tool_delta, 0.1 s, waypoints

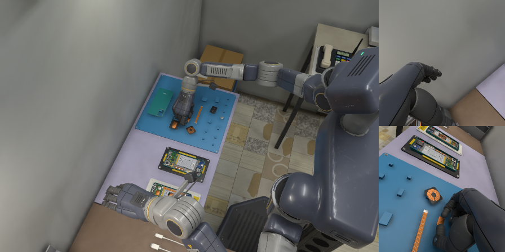R 39 1209 817, 12 99 -7, -47 0 -88, 5, tips 17 33 107, 18 61 109, 6 44 74, -10 40 66, -21 39 60. L -119 871 319, -23 97 12, 85 26 -46, 96, tips 15 12 123, 21 -106 124, 4 -106 125, -12 -107 122, -28 -104 102. Base. Camera 2029, 3 84 55, 100 -4 0

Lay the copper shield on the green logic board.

R499499501500500502501t500499499i500498499m500500497r500500497l500500498 L499500500500499500500 B500500500
